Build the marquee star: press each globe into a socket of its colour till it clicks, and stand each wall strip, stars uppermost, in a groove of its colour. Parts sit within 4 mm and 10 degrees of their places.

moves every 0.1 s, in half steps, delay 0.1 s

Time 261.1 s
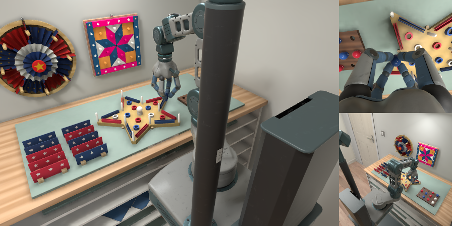C533 R492628486501600500405501530021t500480656i521500657m500521657r480500657e530538430

R388500473500508503500
R389502474499510501500
R391510475500510500500
R398522477501508501500
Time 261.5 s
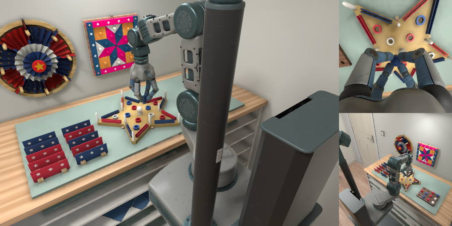C533 R468628480500600500407501536021t500480656i521500657m500521657r480500657e516538433

R426540482500506503500
R459550491500504503500
R483534498
R497512500
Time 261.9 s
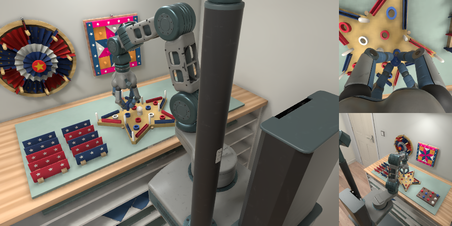C533 R452636476500600500409500541021t500480656i521500657m500521657r480500657e503540436

R503500500500500500500
hold
R500500500
R500506500
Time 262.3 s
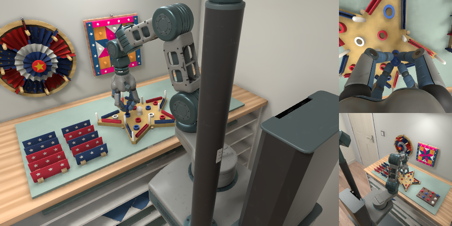C533 R451637476500600500409500541021t500480656i521500657m500521657r480500657e503540436

R503518500
R501526501
R501530501
R501530501
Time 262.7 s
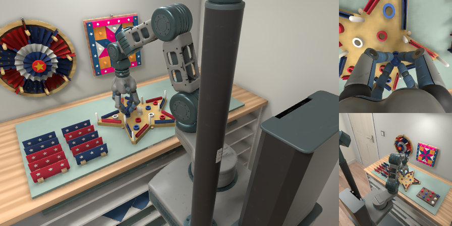C533 R452640476500600500409500541021t500480656i521500657m500521657r480500657e502541437

R501534501
R501538501
R501536501
R501526501
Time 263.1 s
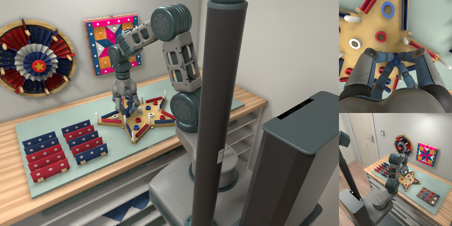C533 R452642476499600501409499541021t500480656i520500656m500520656r481500656e501541438

R501506501
R501498501
R501498501
R501498501
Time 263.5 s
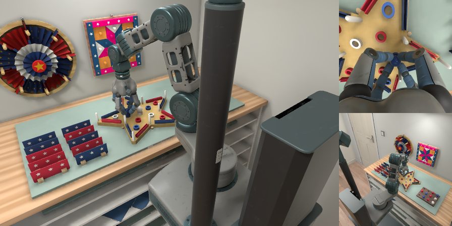C533 R452642476500600500409500541021t500480656i521500656m500520656r480500656e501541437

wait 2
Rt500510495i484500492m500484492r516500492
Rt500499500i500500499m500499500r500500499
R501494501t500498500i502500500m500502500r498500500
R503486503t500496500i504500500m500504500r496500500
R511462505t500490500i510500500m500511499r489500500
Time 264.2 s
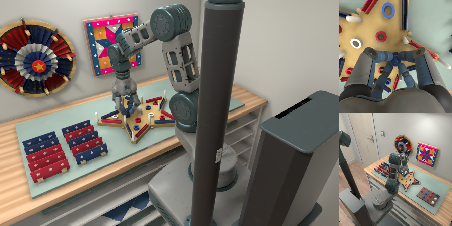C533 R452642476500600500409500541025t500478656i523500657m500522657r479500657e501541437

R526444511500498500500t500484501i517500500m500517500r483500501
R558454523500494500500i513500500m500514500
R587476536500490500500m500508501
R604492545500490500500i502500500
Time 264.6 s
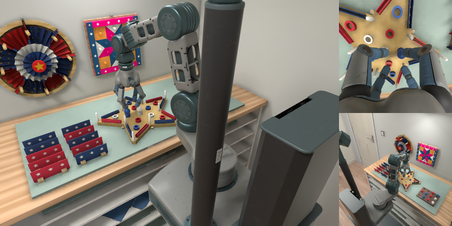C533 R458632479500600500408500539054t500464657i537500657m500536657r465500657e508539435

R606498543499490499500
R606500543499490499500
R604500545500490500500
R604500545500492500500e553500509
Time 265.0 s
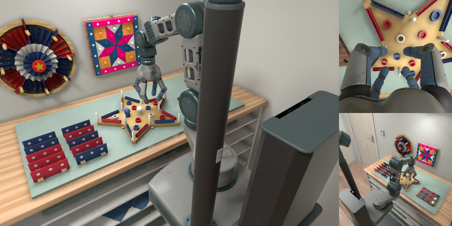C533 R480631488500600500405500532059t500461657i539500657m500539658r461500658e521538435

R606500543501492499500e550502512
R606500543501490499500
R604502545501490499500
R603510543500490500500
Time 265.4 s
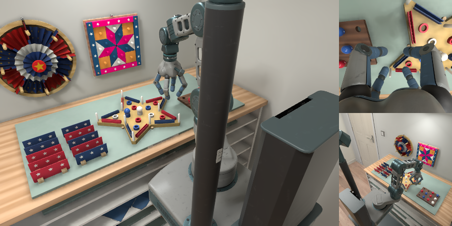C533 R500631496500600500404500527059t500461657i539500657m500539658r461500658e531538437

R598520542500492500500
R576532531501494499500
R547540520501494499500
R520530508
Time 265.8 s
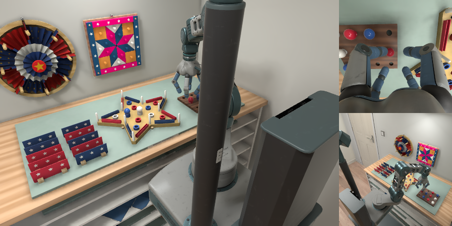C533 R522635506499600500402499520059t500461657i539500657m500539658r461500658e538540443

hold
R500500500
hold
hold
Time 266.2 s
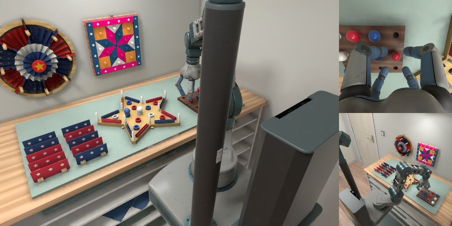C533 R525639507500600500402500518059t500461657i539500657m500539658r461500658e539540445

R499520499t500511501i489500501m500488500r512500500
R499536499
R499532499t500512500i488500500m500487500r513500500
R500516500t500509500i487500500m500488500r512500500
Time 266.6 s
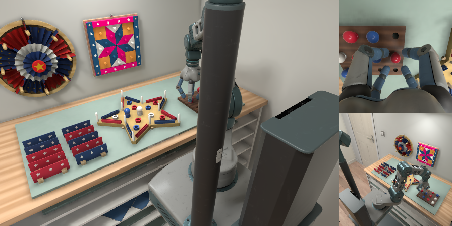C533 R525643507500600500402500518043t500469658i532500658m500531658r469500658e539541447

R500506500i494500500m500494500r506500500
Rt500506500i494500500m500494500r506500500
R500500500t500505498i493500497m500493497r507500497
R499494499t500512493i481500490m500481490r519500490
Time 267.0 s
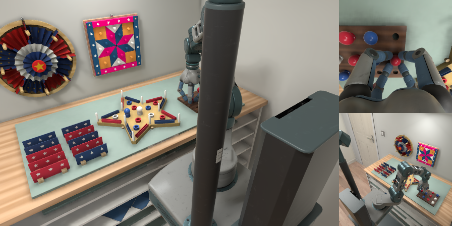C533 R525645507500600500402500518026t500477658i523500658m500523658r477500658e538541448

R499470499t500519488i471500482m500471482r529500482
R493446496500502500500t500520488i470500481m500470481r530500481
R473428482500512500500i470500481m500470481r530500481
R448428464499522499500t500519490
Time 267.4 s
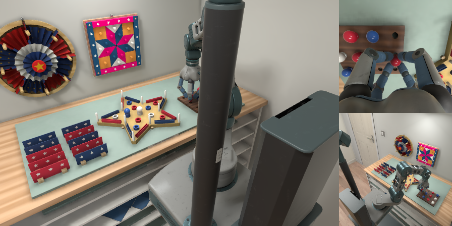C533 R524639507500600500402500518022t500480656i520500657m500520657r480500657e539540444

R425448448499530499500
R410476438499532501500
R404492435499532501500
R404498435500532500500
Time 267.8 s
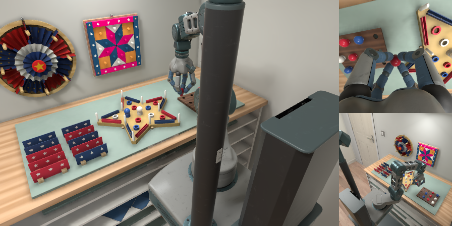C533 R510628497500600501407500537022t500480656i520500657m500520657r480500657e535538433

R404500435500534500500
R402502434499534501500
R404502435497532500500
R404502435497532500500
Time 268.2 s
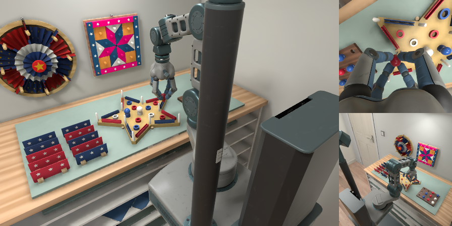C533 R489628483500600501419500559021t500480656i520500657m500520657r480500657e528538427

R405510437499532501500
R411522440500532503500e460500498
R437538456499526501500
R466550475499518501500
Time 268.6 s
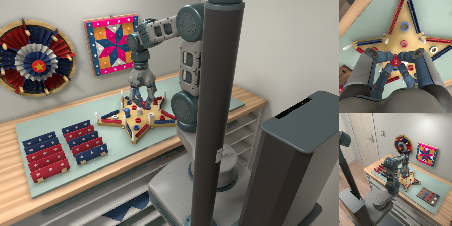C533 R470630469500600500435500576021t500480656i520500657m500520657r480500657e519538424

R486536492500510500500
hold
R500500500
hold
